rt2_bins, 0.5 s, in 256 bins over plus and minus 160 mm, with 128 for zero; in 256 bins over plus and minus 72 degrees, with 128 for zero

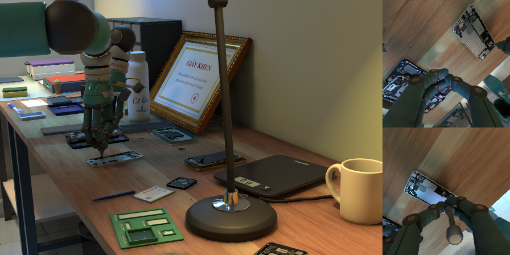R 511 -85 58, 0 -1 -100, -75 -66 0, 3, tips 0 -9 145, 12 9 146, -12 13 146. L 562 49 57, -29 -12 -95, -70 -65 29, 0, tips 0 6 145, 12 -4 146, -12 -3 146. Base. Camera 172 -1256 391, 43 87 -25, 90 -45 -2

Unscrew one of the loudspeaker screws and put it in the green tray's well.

0 128 128 128 128 128 132 255 128 126 130 128 129 128 128 130 129 128 128 128 128 128 128 255 128 128 128 128 128 128 128 128 128 128 128 128
